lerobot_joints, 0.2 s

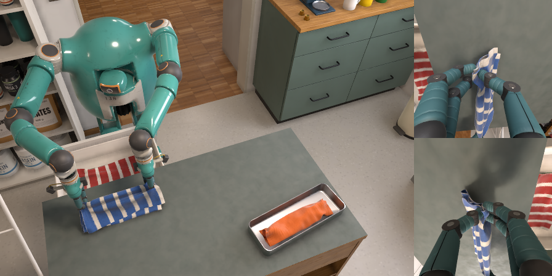R joints 82 46 -55 63 77 -94 -147, 607 -238 960, 8 0 -100, -100 1 -8, 0, tips 0 -5 145, 12 8 147, -12 8 147. L joints 108 18 -101 40 -66 76 40, 611 11 962, 9 0 -100, 100 -1 9, 0, tips 0 -1 144, 12 -20 144, -12 -11 150. Torso joints 481. Base. Camera 1397 -40 2101, -62 22 -76, 34 94 -1
{"right_j1.pos": 81.9, "right_j2.pos": 45.8, "right_j3.pos": -55.1, "right_j4.pos": 63.4, "right_j5.pos": 76.9, "right_j6.pos": -93.7, "right_j7.pos": -147.3, "right_grip.pos": 0, "right_thumb_x.pos": 0.0, "right_thumb_y.pos": -4.8, "right_thumb_z.pos": 145.3, "right_index_x.pos": 11.5, "right_index_y.pos": 7.7, "right_index_z.pos": 147.0, "right_middle_x.pos": -11.5, "right_middle_y.pos": 8.2, "right_middle_z.pos": 146.9, "left_j1.pos": 108.3, "left_j2.pos": 17.8, "left_j3.pos": -100.7, "left_j4.pos": 40.2, "left_j5.pos": -65.9, "left_j6.pos": 75.9, "left_j7.pos": 40.2, "left_grip.pos": 0, "left_thumb_x.pos": 0.0, "left_thumb_y.pos": -1.1, "left_thumb_z.pos": 144.0, "left_index_x.pos": 11.5, "left_index_y.pos": -20.2, "left_index_z.pos": 143.7, "left_middle_x.pos": -11.5, "left_middle_y.pos": -11.0, "left_middle_z.pos": 149.7, "t1.pos": 480.6, "forward.pos": 0.0, "left.pos": 0.0, "turn_left.pos": 0.0}

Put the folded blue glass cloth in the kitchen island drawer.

{"right_j1.pos": 83.0, "right_j2.pos": 47.2, "right_j3.pos": -54.2, "right_j4.pos": 65.8, "right_j5.pos": 77.8, "right_j6.pos": -96.1, "right_j7.pos": -146.1, "right_grip.pos": 0, "right_thumb_x.pos": 0.0, "right_thumb_y.pos": 20.6, "right_thumb_z.pos": 129.2, "right_index_x.pos": 11.5, "right_index_y.pos": -13.7, "right_index_z.pos": 135.7, "right_middle_x.pos": -11.5, "right_middle_y.pos": -13.4, "right_middle_z.pos": 136.1, "left_j1.pos": 110.6, "left_j2.pos": 20.6, "left_j3.pos": -100.3, "left_j4.pos": 45.3, "left_j5.pos": -65.6, "left_j6.pos": 76.7, "left_j7.pos": 42.6, "left_grip.pos": 0, "left_thumb_x.pos": 0.0, "left_thumb_y.pos": -23.3, "left_thumb_z.pos": 129.3, "left_index_x.pos": 11.5, "left_index_y.pos": -17.3, "left_index_z.pos": 142.9, "left_middle_x.pos": -11.5, "left_middle_y.pos": 20.2, "left_middle_z.pos": 134.3, "t1.pos": 480.7, "forward.pos": 0.0, "left.pos": 0.1, "turn_left.pos": 0.0}
